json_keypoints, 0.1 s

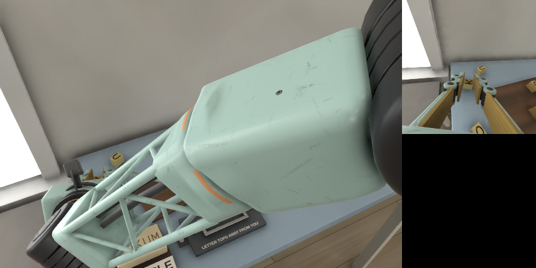R 868 643 48, 76 -20 -61, -26 -97 0, 25. Camera 336 671 717, 60 -32 -73, -45 -89 3
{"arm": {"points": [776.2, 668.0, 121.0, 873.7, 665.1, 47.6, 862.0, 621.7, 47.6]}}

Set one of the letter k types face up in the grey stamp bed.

{"arm": {"points": [767.6, 660.0, 150.8, 865.2, 655.3, 79.0, 858.0, 620.7, 80.2]}}
